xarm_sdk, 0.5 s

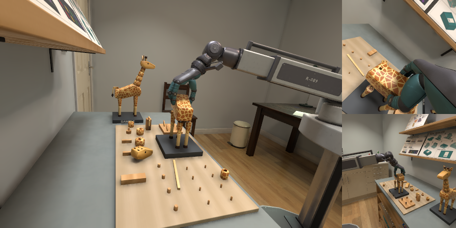R 722 72 209, 0 1 -100, 92 40 1, 50, tips 19 16 122, 20 83 123, 3 80 123, -12 78 119, -27 84 106. Camera 732 744 354, 4 -96 -28, -99 -7 10
arm.set_servo_cartesian([722.3, 72.4, 208.9, 179.5, -0.6, 113.6])
arm.set_gripper_position(461)
arm.move_thumb(19.4, 15.9, 121.9)
arm.move_index(20.2, 82.6, 122.7)
arm.move_middle(3.5, 80.0, 123.2)
arm.move_ring(-12.1, 78.1, 119.4)
arm.move_little(-27.5, 83.5, 105.9)

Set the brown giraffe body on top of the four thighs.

arm.set_servo_cartesian([720.5, 68.6, 210.1, 180.9, -0.2, 116.3])
arm.set_gripper_position(325)
arm.move_thumb(10.4, 37.9, 116.2)
arm.move_index(21.2, 65.8, 121.7)
arm.move_middle(4.5, 69.1, 121.2)
arm.move_ring(-12.9, 73.7, 119.5)
arm.move_little(-27.6, 83.2, 105.8)
